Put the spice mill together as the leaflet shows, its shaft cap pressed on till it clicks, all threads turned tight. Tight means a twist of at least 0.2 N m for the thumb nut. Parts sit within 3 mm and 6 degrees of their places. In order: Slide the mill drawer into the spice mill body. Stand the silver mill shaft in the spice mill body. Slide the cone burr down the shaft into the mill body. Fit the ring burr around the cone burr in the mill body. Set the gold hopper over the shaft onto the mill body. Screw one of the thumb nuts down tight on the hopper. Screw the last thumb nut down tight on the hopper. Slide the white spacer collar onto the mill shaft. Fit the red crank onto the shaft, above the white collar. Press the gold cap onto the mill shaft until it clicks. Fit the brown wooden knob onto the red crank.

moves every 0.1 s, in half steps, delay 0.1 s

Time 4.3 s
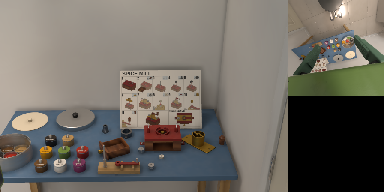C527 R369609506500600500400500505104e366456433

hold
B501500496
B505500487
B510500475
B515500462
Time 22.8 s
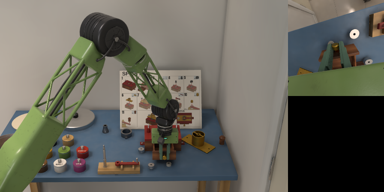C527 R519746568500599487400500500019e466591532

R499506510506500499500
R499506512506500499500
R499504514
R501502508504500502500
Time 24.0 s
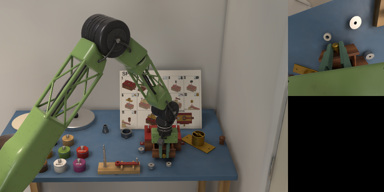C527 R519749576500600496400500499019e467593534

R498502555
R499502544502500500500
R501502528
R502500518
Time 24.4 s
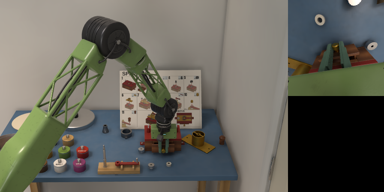C527 R519750587500600499400500499019e466596540

R500500516
hold
hold
hold
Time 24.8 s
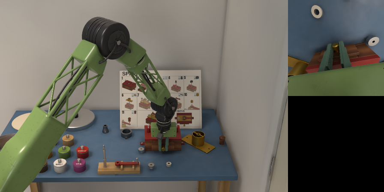C527 R519750590500600499400500500019e466597541

hold
R500500502500500500510
hold
R500500500
hold
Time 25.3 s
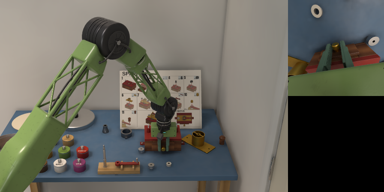C527 R519750590500600499400500500029e466597542

hold
hold
R495474492
R484448486
R453438473
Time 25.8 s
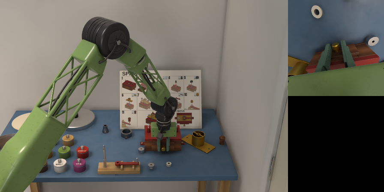C527 R519749590500600499400500500029e465595540

R424450468
R405454462
R403456460
R405458460
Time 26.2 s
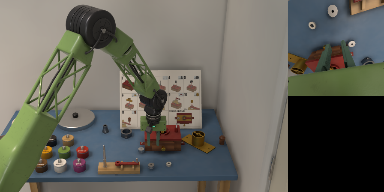C527 R503736582501600500400501500029e450580531

R403460462
R403460460
R403458460500500502500
R405458460
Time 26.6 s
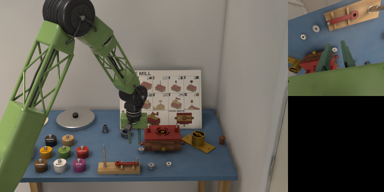C527 R485729574501600500400501500029e439571525

R405460460
R403468460
R408484463
R435526475
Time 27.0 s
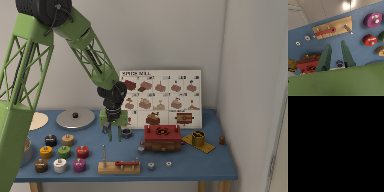C527 R464720566500600500400500500029e423561516

R468564487
R492572497
R496550498
R498524500
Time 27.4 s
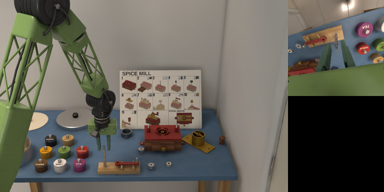C527 R455730562500600500400500500029e424563521

R500510500
hold
hold
R502510500
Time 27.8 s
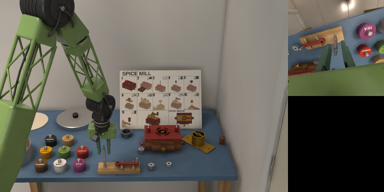C527 R455733562500600500400500500029e426565523

R502520500
R502518500
hold
hold
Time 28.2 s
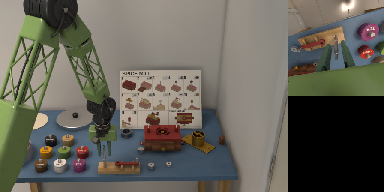C527 R455736562500600500400500500029e428567526

hold
R500500500500500500471
hold
hold
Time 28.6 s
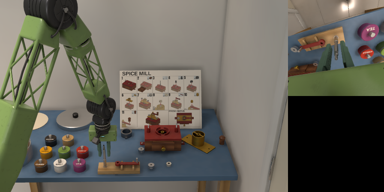C527 R455736562500600500400500500021e428567526

hold
hold
hold
hold
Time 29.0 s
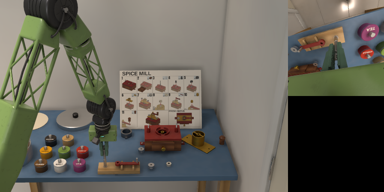C527 R455736562500600500400500500009e428567526

hold
R500484500
R502470502
R515462510
R533466525
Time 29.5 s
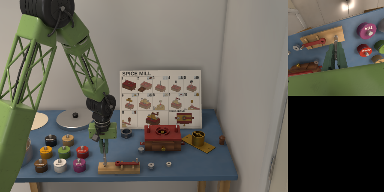C527 R456732562500600500400500500009e426565523

R555468542
R570470555
R579472560
R581470560
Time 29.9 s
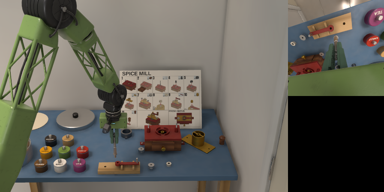C527 R468725572499600499400499500009e427565522

R581472560
R583474562
R581474562
R581474562
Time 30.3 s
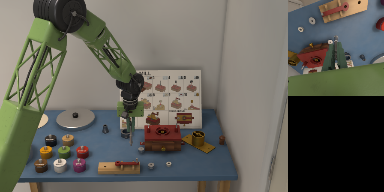C527 R485719585499600499400499500009e434569526

R581474562
R581476562
R581478562
R581482562
